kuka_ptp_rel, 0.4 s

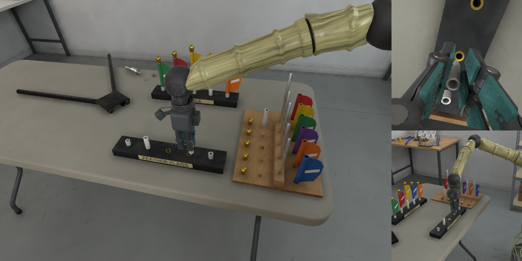R joints 115 29 57 97 111 69 9, 775 -79 830, 0 0 -100, 75 -66 0, 16. Torso joints 495. Camera 235 129 1394, 68 -31 -66, -45 -89 -5

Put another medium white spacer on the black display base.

PTP_REL {A1 -1.01, A2 -0.84, A3 -0.09, A4 -1.64, A5 -0.14, A6 -0.36, A7 -0.65}
GRIP(0.1)
